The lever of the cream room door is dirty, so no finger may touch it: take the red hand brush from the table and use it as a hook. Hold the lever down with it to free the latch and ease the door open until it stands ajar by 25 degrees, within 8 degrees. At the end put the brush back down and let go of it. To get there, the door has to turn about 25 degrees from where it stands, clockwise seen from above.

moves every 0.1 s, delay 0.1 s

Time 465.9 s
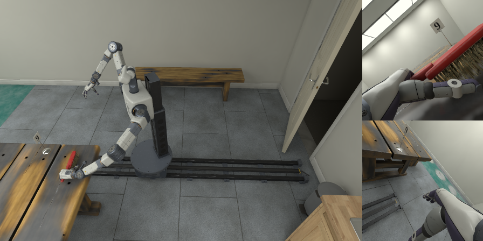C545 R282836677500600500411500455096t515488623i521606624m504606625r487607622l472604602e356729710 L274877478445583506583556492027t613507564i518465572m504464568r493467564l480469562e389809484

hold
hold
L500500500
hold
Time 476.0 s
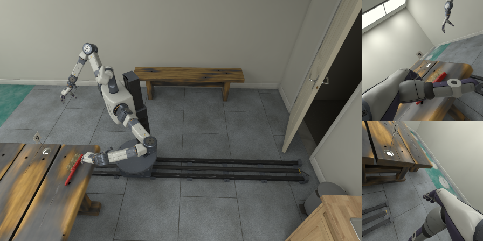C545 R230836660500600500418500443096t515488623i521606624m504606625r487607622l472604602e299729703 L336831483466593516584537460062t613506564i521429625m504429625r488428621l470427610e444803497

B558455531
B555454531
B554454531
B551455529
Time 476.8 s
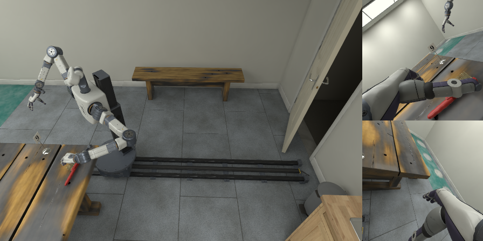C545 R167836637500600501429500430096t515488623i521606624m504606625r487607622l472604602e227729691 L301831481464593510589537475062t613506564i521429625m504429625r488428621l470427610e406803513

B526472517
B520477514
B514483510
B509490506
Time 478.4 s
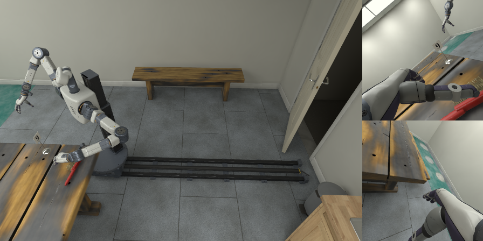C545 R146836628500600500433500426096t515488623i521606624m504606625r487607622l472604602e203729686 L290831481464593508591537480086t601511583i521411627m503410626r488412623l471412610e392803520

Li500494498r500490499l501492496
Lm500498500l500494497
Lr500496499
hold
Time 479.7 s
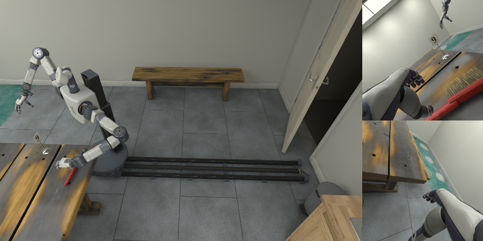C545 R146836628500600500433500426096t515488623i521606624m504606625r487607622l472604602e203729686 L290847480464593508591537480058t515490624i521418625m504416625r488415622l473415610e391800518

L500531498t500498500i500503500m500504500r500504500l500502500e494493491
L500528498t500497500
L500519500t500493499i500505499m500505499
Lt499500500i500501500m499500500
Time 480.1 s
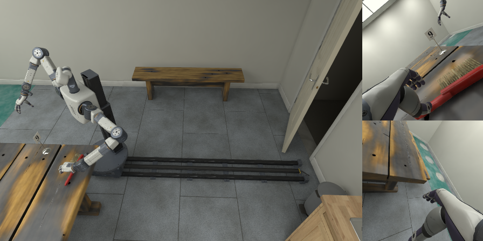C545 R146836628500600500433500426096t515488623i521606624m504606625r487607622l472604602e203729686 L290859480463593508591537481047t515484624i521422625m504422625r488422622l473421609e389798515

L500501500t500492499i500505500m500502500
Lt500503501i500499501m500500501
hold
L499507500
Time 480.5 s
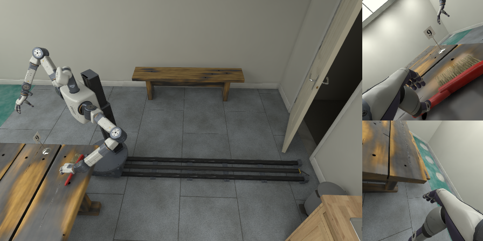C545 R146836628500600500433500426096t515488623i521606624m504606625r487607622l472604602e203729686 L290861480463593508591537480039t515479624i521426625m504424625r488422622l473421609e388797514

L499519501
L499527501
L500526501
L500520500
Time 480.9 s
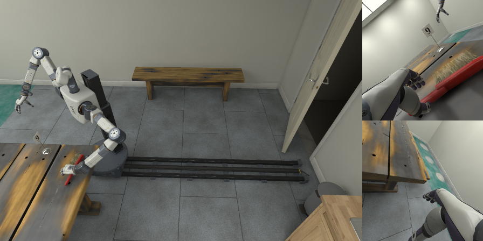C545 R146836628500600500433500426096t515488623i521606624m504606625r487607622l472604602e203729686 L289867480464593508591537480045t515483625i521424626m504423626r488422622l473421609e387797512

L500514501
L500509500
L500505500
hold
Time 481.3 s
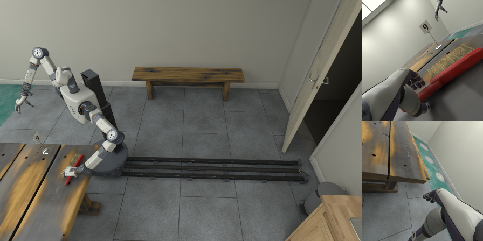C545 R146836628500600500433500426096t515488623i521606624m504606625r487607622l472604602e203729686 L289872480463593508591537481044t515483625i521424626m504423626r488422622l473421609e384796510

Lt500501500
hold
L499503501500500501500t500496500i500506500m500506500r500505500l500504500
hold
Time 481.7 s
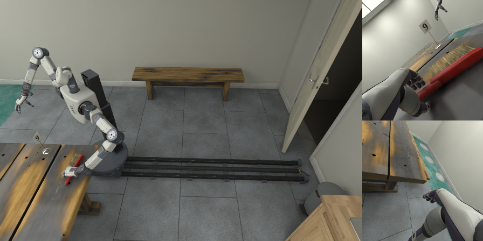C545 R146836629500600500433500426096t515488623i521606624m504606625r487607622l472604602e203729686 L289873480464593508591537480043t515482624i521424626m504423626r488422622l473421609e384796510

Lt500496500i500507499m500506499r500505500l500504500
L500502500t500497500i500507499m500506499r500505500l500505500
Lt500497500i500506500m500506500r500505500
Lt500497500i500499500r500505500l500505500
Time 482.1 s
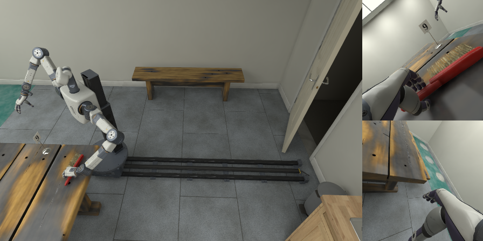C545 R146836628500600500433500426096t515488623i521606624m504606625r487607622l472604602e203729686 L289873480464593508591537480031t515477624i521431625m504431625r488428622l473426609e384796510

Lt499497500m500505500r500505500l500505500
Lt499497500m500505500r500505500l500505500
Lt500496500m500505500r500505500l500505500
Lt500501500m500501500r500504500l500505500
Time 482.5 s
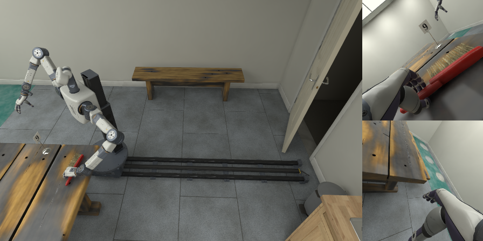C545 R146836628500600500433500426096t515488623i521606624m504606625r487607622l472604602e203729686 L289873480463593508591537480025t515473624i521431625m504437626r488435622l473432609e384796510

Lt501490497i500505499m500503498
Lt502480494i500511498m500505497
Lt503472490i500514496m500507496r500504499
Lt502475491m500508496r500505498
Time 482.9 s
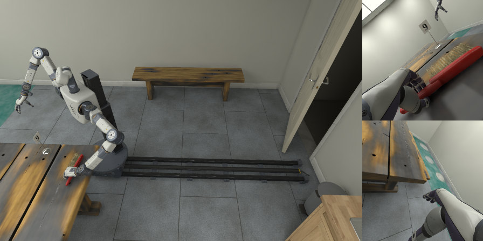C545 R146836628500600500433500426096t515488623i521606624m504606625r487607622l472604602e203729686 L289873480463593508591538480020t516471624i521434624m504437625r488437622l473437609e384796510

Lt502475491i500511497m501510497l500501500
Lm501510497
Ll500501500
hold
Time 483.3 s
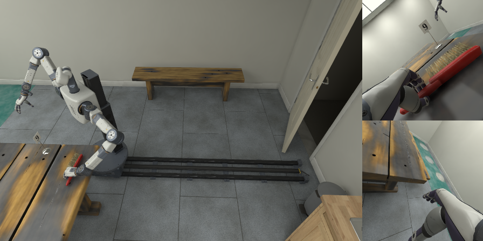C545 R146836628500600500433500426096t515488623i521606624m504606625r487607622l472604602e203729686 L289873480463593508591538480018t516470624i521436624m504438625r487439621l472438609e384796510

hold
hold
L500491500
L500480500500500499500
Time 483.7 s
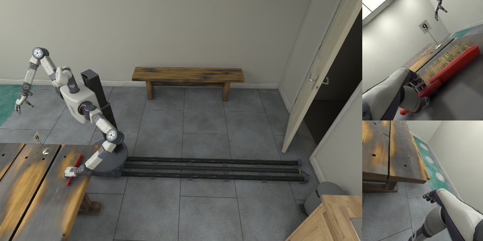C545 R146836628500600500433500426096t515488623i521606624m504606625r487607622l472604602e203729686 L289873480463593508591538480018t517470624i521436625m504438625r487439621l472438609e384796510

L498465500499500496500
L497458501499499492500t500474490i499511496
L495465502499499487500
L494478502498498483500
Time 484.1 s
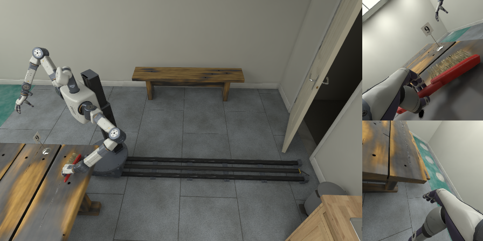C545 R146836628500600500433500426096t515488623i521606624m504606625r487607622l472604602e203729686 L289863480468594507592533480017t516470624i521436625m504439625r487440621l472438609e388797513

L493490501498498480500
L493494500498498480500
L493495501498498480500
L493495501498498480500
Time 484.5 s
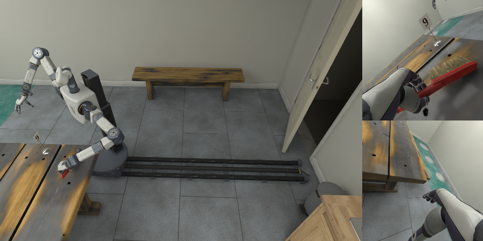C545 R146836628500600500433500426096t515488623i521606624m504606625r487607622l472604602e203729686 L287857481492600503598509482017t515469624i521435625m504439625r487441621l472438609e384795510

L493496502498498480500
L493496501497498480500
L493497501497498480500
L493497501497498479500
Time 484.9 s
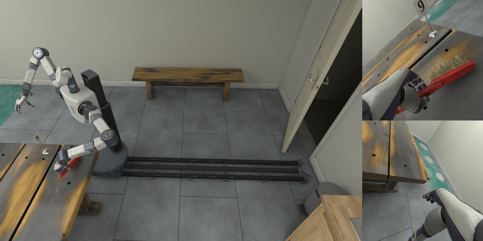C545 R146836628500600500433500426096t515488623i521606624m504606625r487607622l472604602e203729686 L286855481518598500597482484017t516469624i521435625m504439625r487441621l472438609e376792502

L493497501498498479500t501476490i500512496r501500500
L493497501498498479500
L493497501497499480500
L493498502497499480500
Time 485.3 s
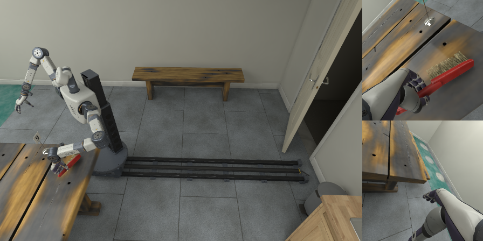C545 R146836628500600500433500426096t515488623i521606624m504606625r487607622l472604602e203729686 L284854481545590498589456488017t516469624i521435625m504439625r488441621l472438609e362787494

L494498502497499480500
L493498501498498480500
L493499501498499480500t499476491i499513496e456482492
L493500502498499480500e447464497
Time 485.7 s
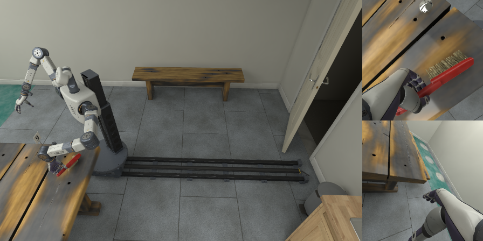C545 R146836628500600500433500426096t515488623i521606624m504606625r487607622l472604602e203729686 L283853481566575496574433492017t517468623i521435625m504439625r488441621l472438609e347782489

L494499502497499480500e440451504
L495497501497498480500e436454509
L495498500497498480500e440470511
L496499500497498481500e446484511
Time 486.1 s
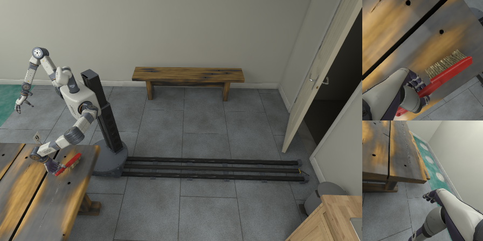C545 R146836628500600500433500426096t515488623i521606624m504606625r487607622l472604602e203729686 L281852482584554496554416496017t517468624i520435625m504439625r488441621l472438609e325767489

L497499500498499487500e464494507
Lt498477491i501514496r499501500
hold
hold
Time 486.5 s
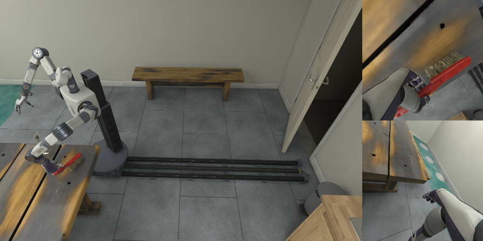C545 R146836628500600500433500426096t515488623i521606624m504606625r487607622l472604602e203729686 L280851482593538496538407499017t517468624i520434625m504439625r488441621l472438609e310763492

hold
L500502499505496496500t497477491r500502500e498512496
L500505497509491493500e496523493
L501507496512488491500e495532491
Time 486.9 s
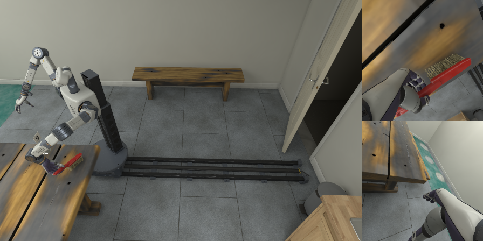C545 R146836628500600500433500426096t515488623i521606624m504606625r487607622l472604602e203729686 L280851482593537497537407498017t517468624i521434625m504439625r487442621l472438609e310764492

L502507495512487491500e495533492
L502506496511488491500e493528495
L502507497511488491500e489526497
L502510497511489491500
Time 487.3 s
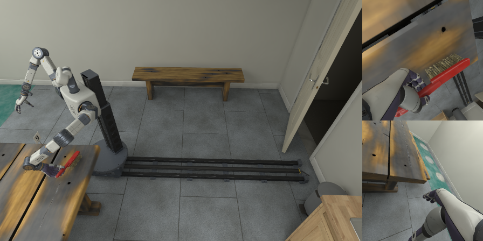C545 R146836628500600500433500426096t515488623i521606624m504606625r487607622l472604602e203729686 L281853481595525518527404490017t517468624i521434625m504439625r487443621l472438609e308776489

L502515497510489492500t495477491m500508497
L501521498506493495500
L501523499503497497500
L501521500
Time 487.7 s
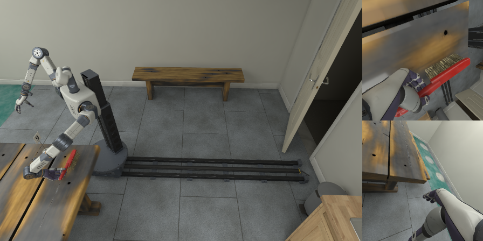C545 R146836628500600500433500426096t515488623i521606624m504606625r487607622l472604602e203729686 L282858480593512533520404481017t517468624i521434625m504439625r487443621l472438609e303786488

L500516501
hold
hold
L500501500
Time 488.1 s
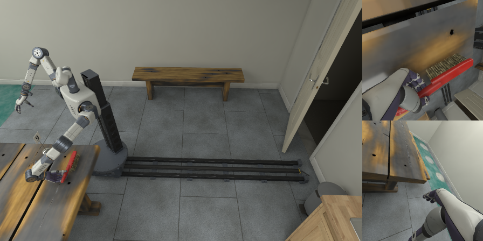C545 R146836628500600500433500426096t515488623i521606624m504606625r487607622l472604602e203729686 L282865480594511534518404481017t515469624i521435625m504439625r487442621l472438609e300791488

hold
hold
L500499502497500501500
L500498504494500501500
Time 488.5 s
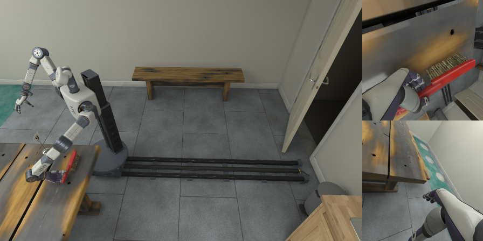C545 R146836628500600500433500426096t515488623i521606624m504606625r487607622l472604602e203729686 L282865480594511534519404481017t515470624i521436625m504439625r487442621l472438609e300791488

L501498504493500501500
L501499503494500500500
L500500502
hold
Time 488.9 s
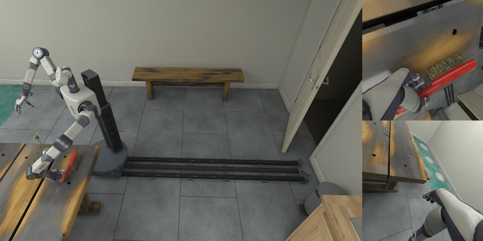C545 R146836628500600500433500426096t515488623i521606624m504606625r487607622l472604602e203729686 L282864481593515532519403489017t514470624i521436625m504439625r487442621l472438609e302787488

hold
L500501500500499501500t499481493i500508497m500505498
Lt499493498i500503499m500502499r500501500
Lt500501500i500499500m500499500r500499500l500499500
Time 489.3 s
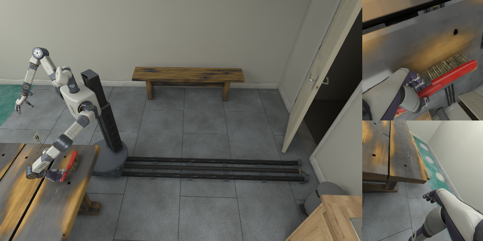C545 R146836628500600500433500426096t515488623i521606624m504606625r487607622l472604602e203729686 L282864482593515532519402490017t514470624i521437624m504440625r487442621l472438609e303787488

Lt500502500i500496500m500496500r500496500l500496500
Lt500504499i500494500m500494500r500494500l500494500
Lt500509500i500489501m500488501r500486500l500490500
Lt500509500i500494501r500487500l500490500
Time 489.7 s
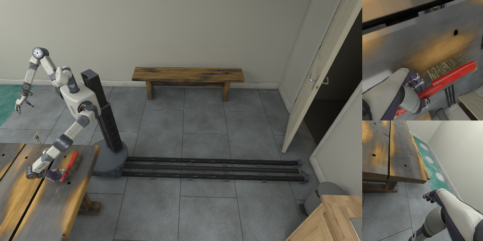C545 R146836628500600500433500426096t515488623i521606624m504606625r487607622l472604602e203729686 L282864482593516533520403490025t515475624i521433624m504436625r487438621l472435609e303787488

Lt500505501r500491500l500492500
Lt501500500
Li500499500l500498500
Li500499500
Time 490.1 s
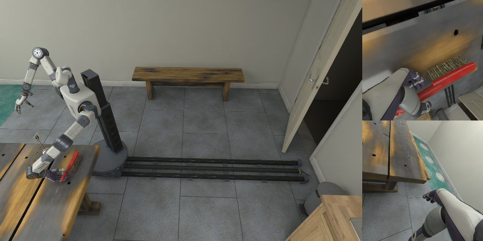C545 R146836628500600500433500426096t515488623i521606624m504606625r487607622l472604602e203729686 L282864482593516533520403490040t515482625i521427625m504427626r487426621l472425609e303787488

Lt500499500
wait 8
L493499498
L485498495
L475495492
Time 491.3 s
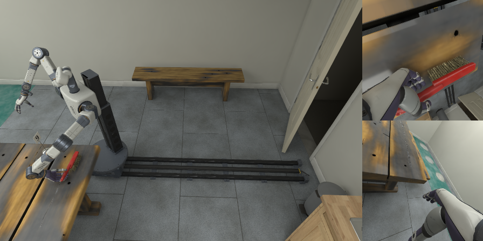C545 R146836628500600500433500426096t515488623i521606624m504606625r487607622l472604602e203729686 L280864481593516533520403490038t515480624i521426625m504427626r487426621l472424609e302787488

L471490490
L477474492
L489459497
L498448499
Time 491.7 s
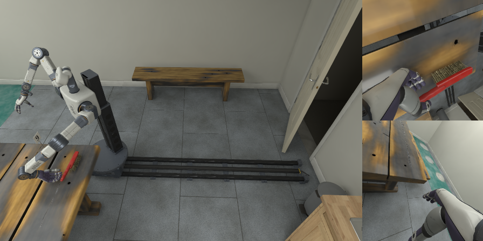C545 R146836628500600500433500426096t515488623i521606624m504606625r487607622l472604602e203729686 L271858478593516533520403490038t515480624i521426625m504427626r487426621l472424609e294789491

L501446500
L501447500
L500451500
L500467500
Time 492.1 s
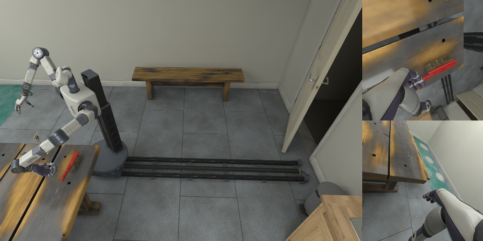C545 R146836628500600500433500426096t515488623i521606624m504606625r487607622l472604602e203729686 L271837478593516533520403490038t515480624i521426625m504427626r487426621l472424609e298777491

hold
L500498500
hold
hold
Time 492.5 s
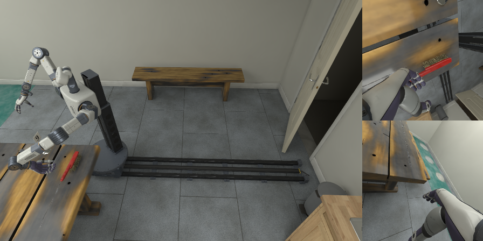C545 R146836628500600500433500426096t515488623i521606624m504606625r487607622l472604602e203729686 L271831478593516533520403490038t515480624i521426625m504427626r487426621l472424609e300773491

hold
hold
hold
hold
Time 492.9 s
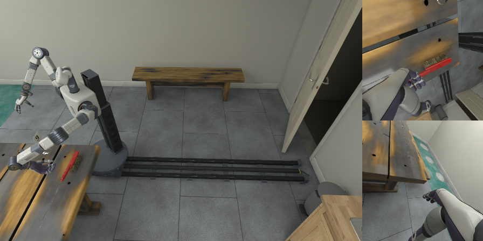C545 R146836628500600500433500426096t515488623i521606624m504606625r487607622l472604602e203729686 L271831478593516533520403490038t515480624i521426625m504427626r487426621l472424609e299773491

hold
hold
hold
hold
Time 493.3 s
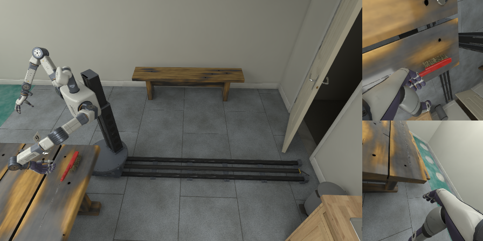C545 R146836628500600500433500426096t515488623i521606624m504606625r487607622l472604602e203729686 L271831478593516533520403490038t515480624i521426625m504427626r487426621l472424609e299773491

done
